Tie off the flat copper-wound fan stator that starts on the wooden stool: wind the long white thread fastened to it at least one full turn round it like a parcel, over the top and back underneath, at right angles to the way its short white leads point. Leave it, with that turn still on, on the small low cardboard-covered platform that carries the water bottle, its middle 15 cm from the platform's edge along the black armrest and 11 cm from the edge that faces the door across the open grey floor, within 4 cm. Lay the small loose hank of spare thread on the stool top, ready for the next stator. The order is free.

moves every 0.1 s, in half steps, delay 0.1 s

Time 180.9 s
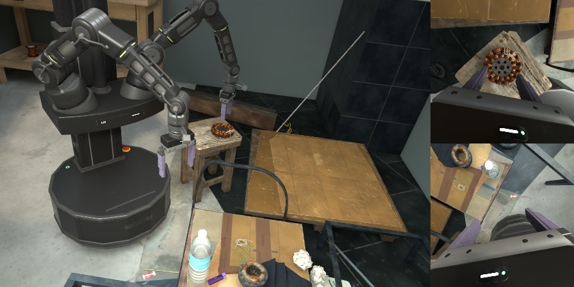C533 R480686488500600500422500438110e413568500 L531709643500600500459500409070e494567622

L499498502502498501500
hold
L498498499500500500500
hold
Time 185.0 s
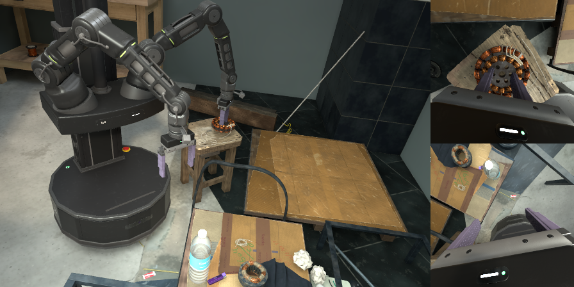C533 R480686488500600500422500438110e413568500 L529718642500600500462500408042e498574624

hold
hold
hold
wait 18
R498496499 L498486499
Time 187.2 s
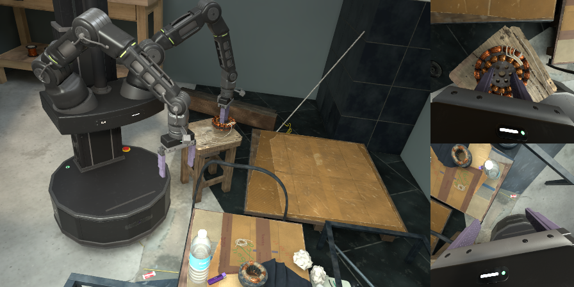C533 R480686488500600500422500438110e413568500 L529716642500600500461500408042e497572624

R498484499e500486500 L498474499e496480499
R498466499e502468501 L500460500e498464499
R498456499e502458501 L499448502e498454499
R498454501e500456500 L498446501e496452499
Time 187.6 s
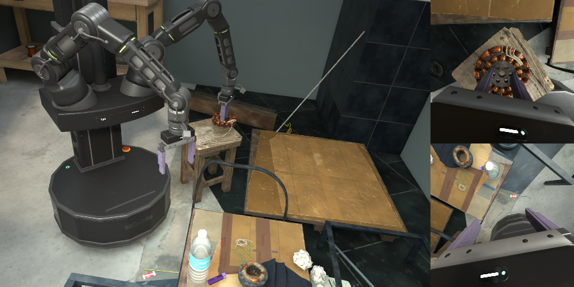C533 R480681488500600500422500438110e412564500 L529711642500600500461500408042e497568623

R498458501e502460501 L498450499e498456499
R498470499e504470501 L500464500e500468500
L500480500
hold
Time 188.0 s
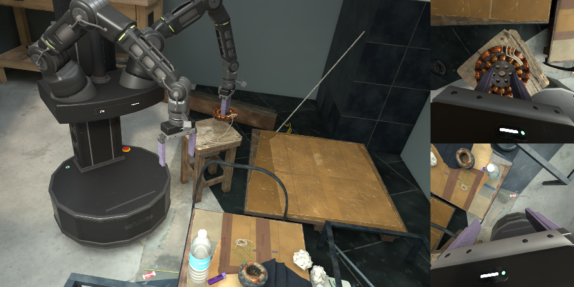C533 R480674488500600500422500438110e413556500 L529704642500600500461500408042e497560624

hold
hold
hold
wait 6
R490500497499498496500 L504472493
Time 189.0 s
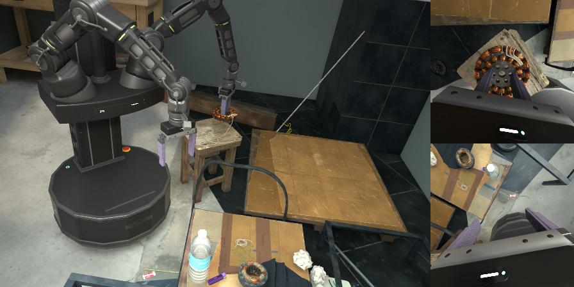C533 R480674488500600500422500438110e413556500 L529704642500600500461500408042e497559623

R481502494496494493500 L511450482
R467512490495490490500 L524438461
R456524487494488486500 L531438438
R449536483492486483500 L538444419
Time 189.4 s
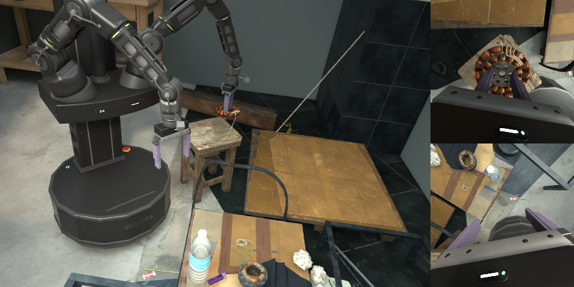C533 R475676486506600497425503434110e409553500 L533695636500600500462500408042e495554619

R446544484492486485500 L541452410
R446546484492486485500 L542458406
R446546484492486483500 L540458405
R446546486492486483500 L540456407
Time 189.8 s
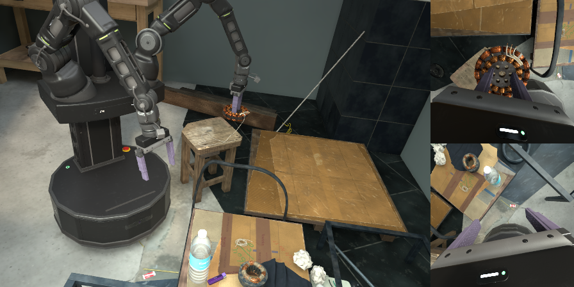C533 R463686482519598493434507425110e405549498 L542686616499600500462500408042e493549609

R446546486490486483500 L540456407
R450546487490484483500 L534454404
R454546487492484483500 L526450403
R458548488492486483500 L518444403
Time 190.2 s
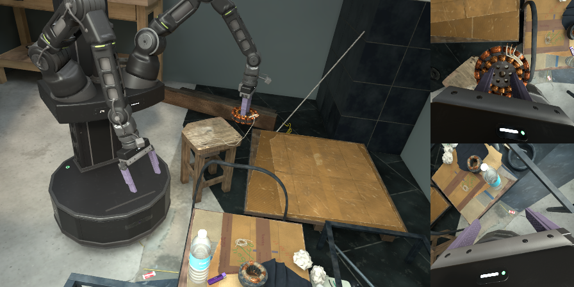C533 R452697479532594490444510418110e409551501 L550678595499600500462500408042e493548601

R464550489490486483500 L509442405499502498500
R471548492490486483500 L498440406
R475548493490488483500e543572490 L488438407499500498500
R481550494492488485500e537576486 L481436409497500495500
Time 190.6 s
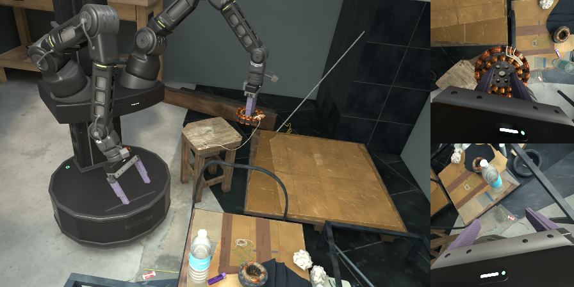C533 R445708477545589488455511411110e418563500 L552667573500600500461500408042e490545595

R487548496493488488500e527576481 L474436411497502495500
R490546499493490488500e520572481 L466434415497502495500
R494546500493490488500e517574484 L460432417495500494500
R499544502493490488500 L454432422495500494500
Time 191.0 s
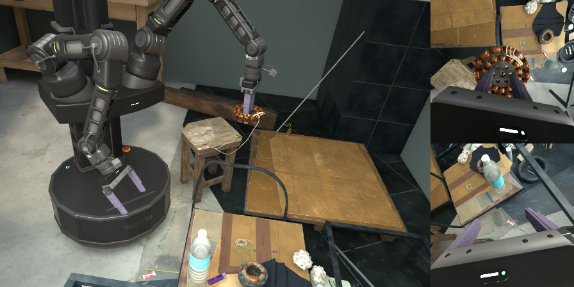C533 R442720476554583488464510407110e425579496 L546654554504600499461501408042e484540592

R503542503495490488500 L449434427497502495500
R505542504495490488500 L447432426497502495500
R507542504495492490500 L442432427497500495500
R507540504495492490500 L442434429497500495500
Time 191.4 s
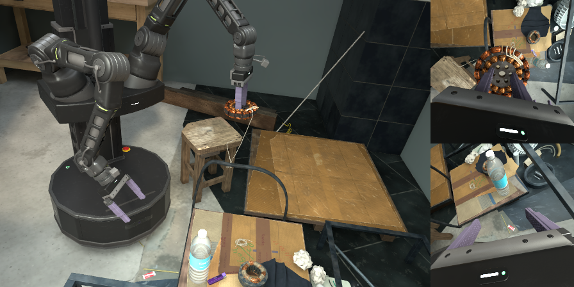C533 R443730477562578490472509404110e426595493 L535641537508600497461500408042e477535593

R508540507495490488500 L441434431
R508540507495490488500 L437434431497502497500
R509540505495492490500 L434436435495502494500
R509538505495492490500 L431438442497500495500
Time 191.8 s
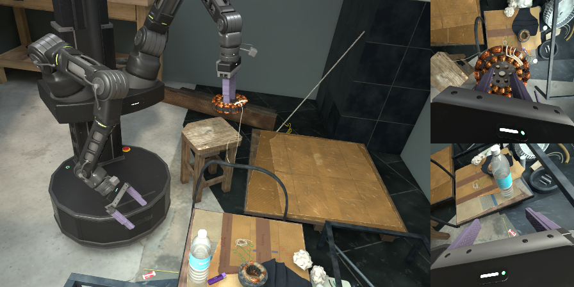C533 R446739478569572492480507402110e425608490 L521628522511599496460500408042e472532592

R509536505495492490500e477550481 L430442448497500495500
R507532504496494493500e471538473 L430450454
R507526504497494495500e478532483 L430454461497502497500
R505522504497494495500e481528488 L433456466497502495500
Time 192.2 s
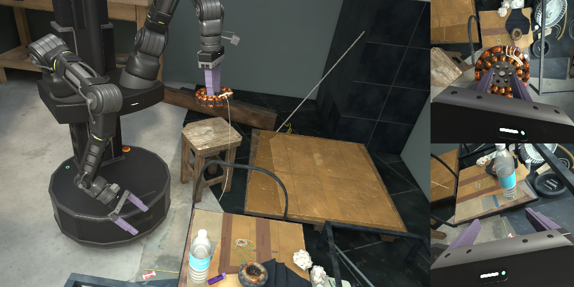C533 R448747479574567493486505401110e420619487 L506617511514599494461500408042e468531592

R505522504497496495500e477528485 L430458469
R505522506497496495500e480530490 L427460472499500498500
R507522504497496495500e481528492 L426460476497500497500
R507522506497496495500e479528492 L425460478497500497500
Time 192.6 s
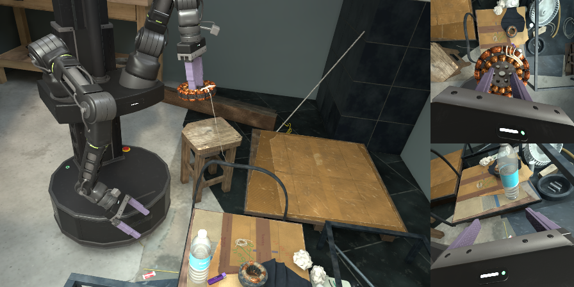C533 R449752480577564495490504401110e416626484 L491610504517598493460501408042e465530591

R505520504497496495500e478528491 L423462478497500497500
R505522504497496495500e479528494 L423464478497502495500
R507522504497496495500e478528496 L425464478
R507520506497496495500e478528498 L425464480499500498500
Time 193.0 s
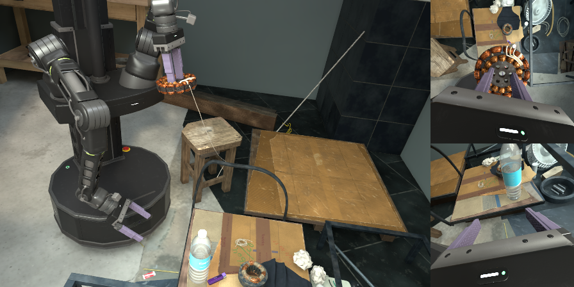C533 R451758481580560496493502400110e411632483 L474603498520598492460500408042e462529589

R507520504497496495500e480526498 L427462481497500497500
R507518506499496498500e480524496 L434468483
R505514504499496498500e482518497 L448472485499502498500
L471480493e482496489
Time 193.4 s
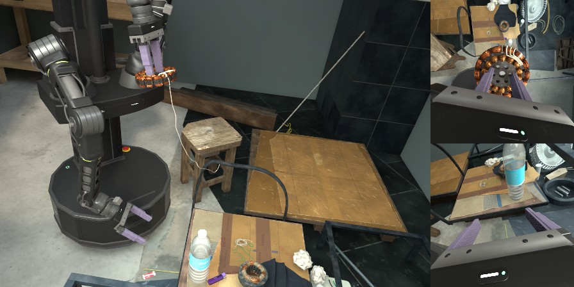C533 R453762482582558498496501400110e406638482 L459597494521597491460500408042e459529584

R499502502 L490488499499500498500
hold
hold
hold
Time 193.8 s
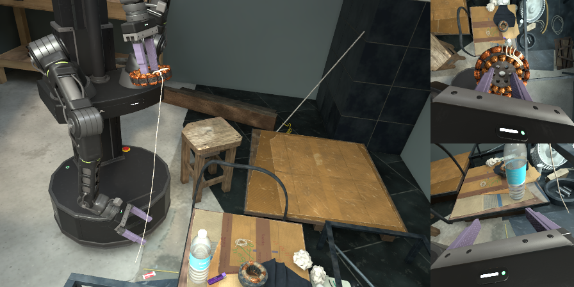C533 R453763482582558498497500400110e405640482 L457596493522597491460500408042e456528583

hold
hold
hold
hold
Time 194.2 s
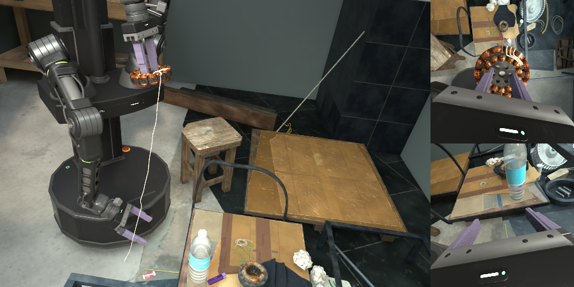C533 R453763482582558498497500400110e405639482 L457596493522597491460500408042e456528583

hold
hold
hold
hold
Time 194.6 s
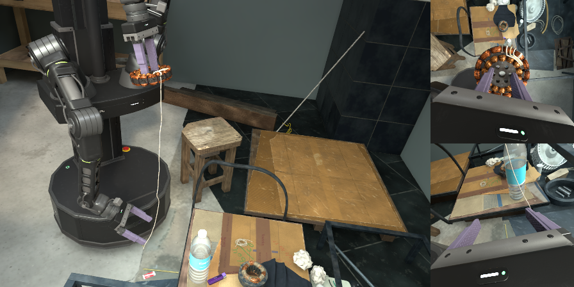C533 R453763482582558498497500400110e405639482 L457596493522597491460500408042e456528583

hold
hold
hold
hold
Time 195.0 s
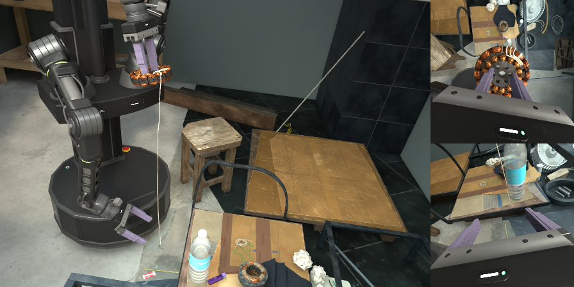C533 R453763482582558498497500400110e405639482 L457596493522597491460500408042e456528583

hold
hold
hold
hold
